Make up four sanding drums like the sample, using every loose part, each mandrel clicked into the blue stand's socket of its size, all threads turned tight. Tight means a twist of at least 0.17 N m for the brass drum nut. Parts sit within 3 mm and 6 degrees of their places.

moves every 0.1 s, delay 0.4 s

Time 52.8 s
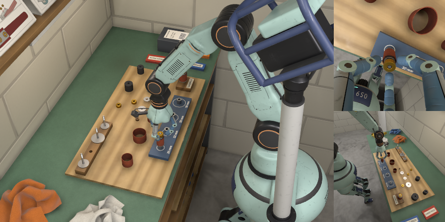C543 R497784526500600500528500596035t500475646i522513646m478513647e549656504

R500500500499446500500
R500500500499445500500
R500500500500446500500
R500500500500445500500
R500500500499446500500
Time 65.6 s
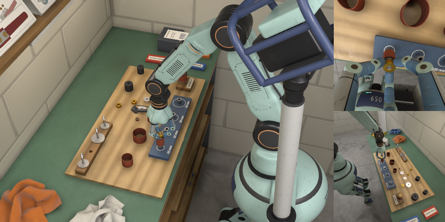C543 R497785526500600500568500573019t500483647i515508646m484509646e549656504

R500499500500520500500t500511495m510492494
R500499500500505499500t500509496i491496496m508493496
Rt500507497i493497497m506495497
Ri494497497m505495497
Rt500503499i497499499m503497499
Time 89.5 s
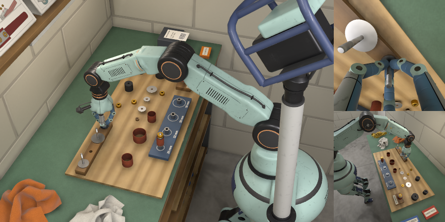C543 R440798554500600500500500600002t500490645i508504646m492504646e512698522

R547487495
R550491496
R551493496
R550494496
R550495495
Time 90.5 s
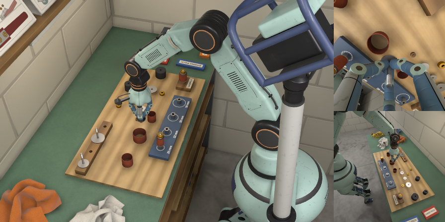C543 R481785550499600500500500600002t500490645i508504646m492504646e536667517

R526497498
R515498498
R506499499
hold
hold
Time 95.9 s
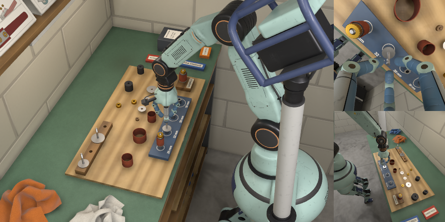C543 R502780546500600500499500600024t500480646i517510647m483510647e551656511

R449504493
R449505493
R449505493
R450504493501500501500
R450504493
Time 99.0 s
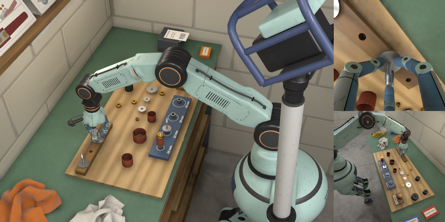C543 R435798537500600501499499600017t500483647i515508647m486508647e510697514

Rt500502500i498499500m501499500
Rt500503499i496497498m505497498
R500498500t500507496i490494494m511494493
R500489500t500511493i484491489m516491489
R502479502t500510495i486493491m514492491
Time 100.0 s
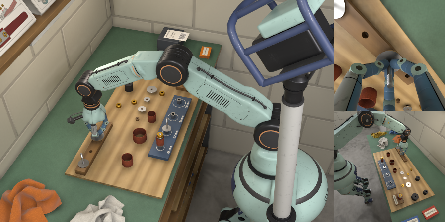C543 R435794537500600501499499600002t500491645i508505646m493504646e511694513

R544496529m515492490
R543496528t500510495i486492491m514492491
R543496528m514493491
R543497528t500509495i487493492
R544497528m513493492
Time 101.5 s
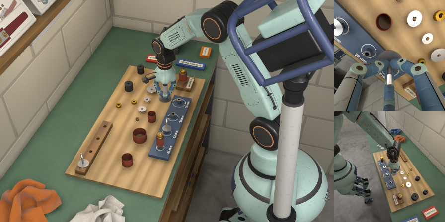C543 R504784582499600500500500600002t500491646i509505646m493504646e547666530

R509499506
R503500502
hold
hold
R492503496
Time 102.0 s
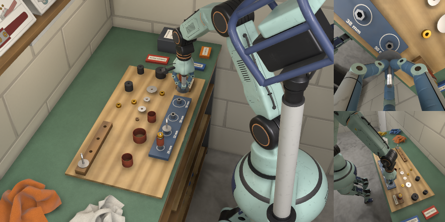C543 R522782593500600500500500600002t500491646i509505646m493504646e554665534

R486507492
R487511493
R492513495
R497511498
R499508499
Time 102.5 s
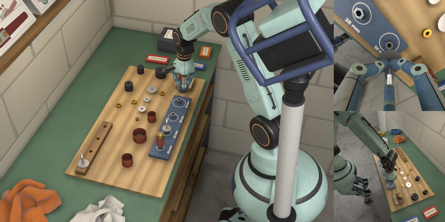C543 R521783593500600500500500600002t500491646i508505646m493504646e554665534

R500506500
R500506500
R500507500
R500507499
hold
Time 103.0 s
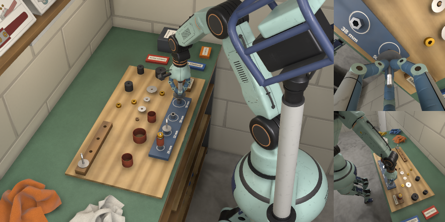C543 R517789591500600500500500600002t500491646i508505646m493504646e551668536

hold
hold
R500504500
R499507500
R499508500
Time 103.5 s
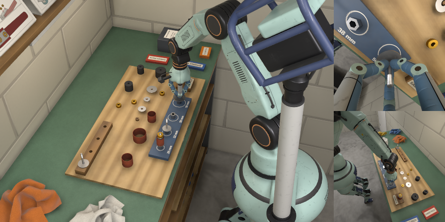C543 R517792591500600500500500600002t500491646i509505646m493504646e550669537

R500508500
R500508500
R500509500t500510494i486493491m514494491
R500509500t500511494i485492491m516493491
R500510500i484491490m516491490
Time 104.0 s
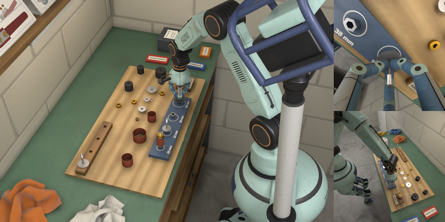C543 R517795591500600500500500600002t500490646i508505646m493504646e549670538

hold
R499508501t500512494
R499505501
R500501500
R500497500
R500495500
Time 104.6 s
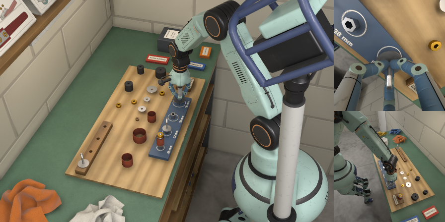C543 R517795591500600501500499600002t500491645i508504645m493504645e549671539

hold
hold
Rt500509495i488493492m513493492
Rt500503499i496498498m504498498
Rt500499500i501501500m499501500
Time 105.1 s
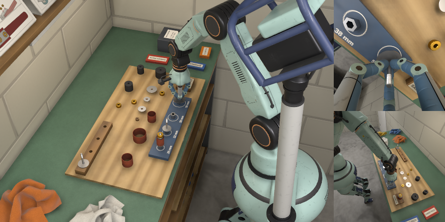C543 R517794591500600500500500600002t500490646i508505646m493504646e549670538

Rt500497500i503502500m497502500
Rt500495499i504502499m496502499
R500500500t500491500i507504500m492505500
Rt500494501
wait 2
R500500500
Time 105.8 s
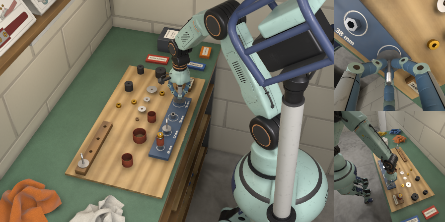C543 R517794591500600500500500600011t500485646i512507645m489506646e549670538

R500498500
R500488500
R500476500
R498468499
R494466494
R481475482
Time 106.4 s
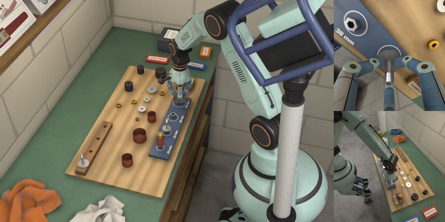C543 R517793591500600500500500600023t500481647i517509646m483510647e549670538

R467487470
R460496464
R459500462
R459501462
R459502462
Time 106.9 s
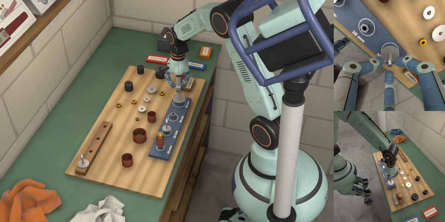C543 R513778587500600500500500600023t500481647i517510646m483510647e552663530

R460503462
R460503462
R459503462
R460502463
R460503463
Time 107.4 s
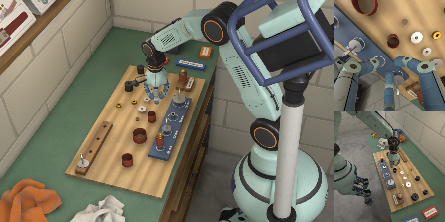C543 R491778567500600500500500600023t500481647i517510646m483510647e544664521

R459503462
R459503462
R459502463
R459503463
R460503462
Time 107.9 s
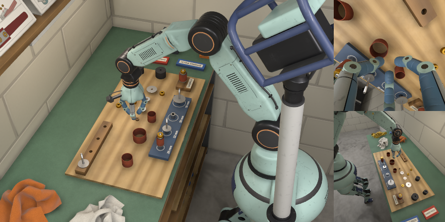C543 R469779546500600500500500600023t500481647i517510646m483510647e534668514

R460503462
R459503462
R462503465
R464502467
R472502475
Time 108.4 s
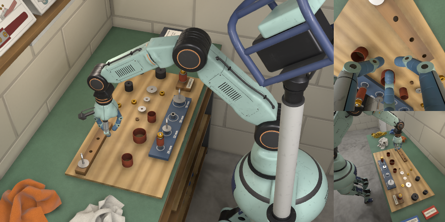C543 R447780525501600500500500600023t500481647i517510646m483510647e521678507

R481501483
R491500492
hold
R500500500
hold
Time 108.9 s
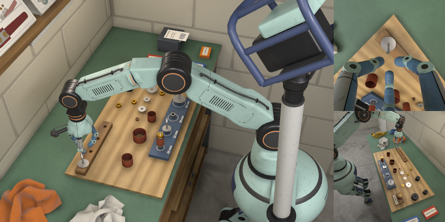C543 R427782507501600500500500600023t500481647i517510646m483510647e509692499

R500502500501500500500
R500509501
R500518501
R500525501
R500527500
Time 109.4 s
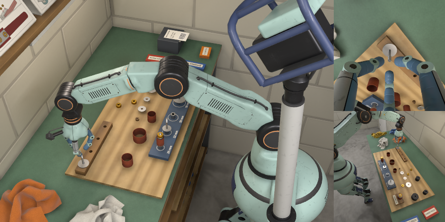C543 R425782505500600499500501600023t500481647i517510646m483510647e508694498

R500523500
R500519500
R500513500
R500509500
R500505500
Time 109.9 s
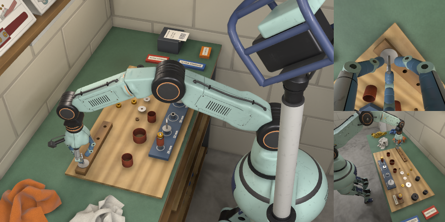C543 R425793505500600500500500600023t500481647i517510646m483510647e506698498

hold
hold
hold
R501500499t500506500i497498501m504498500
hold
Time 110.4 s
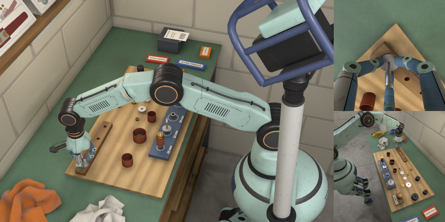C543 R425798505500600500500500600023t500481647i517510646m483510647e504702498

Rt500506500i496498500m504498500
Rt500506500i495497500m504497500
Rt500504500i495497500m504497500
Ri495498500m505497500
Rt500503498i497498498m503499498
Rt500501500i498499500m502499500
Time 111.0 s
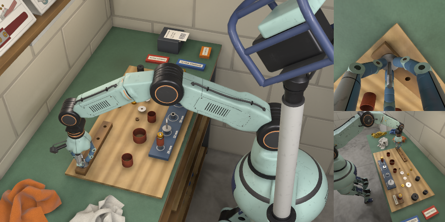C543 R425798505500600500500500600013t500487647i514508647m486508647e504701498

Ri498499500m502499500
R500498500t500501499i498499499m501499499
R501488500t500505497i494497496m505497496
R504477502t500506497i493496495m507497496
R518476513t500505498m506497497
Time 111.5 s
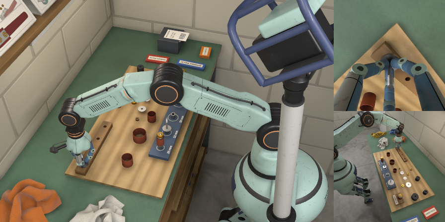C543 R425798505500600500500500600006t500490647i510506647m490506647e504701498

R532481524t500507497i491495495m509495495
R541487530
R545491533
R545495533t500506497
R544496533
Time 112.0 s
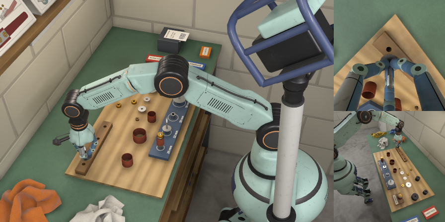C543 R430790508500600500500500600004t500491646i509505646m491505646e508694499

R543496532t500505497i492495496m508496496
R545496532m507496496
R545497532i493496496
R544497533
R544497533t500506497i492495495m508496496
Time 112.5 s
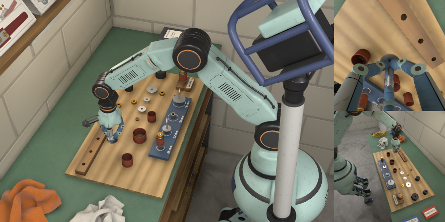C543 R454787526499600500500500600003t500492646i509505646m491505646e522676507

R543496532
R544496532i491495495m509495495
R543497532500500500500
R544497533
R544497532500500499500
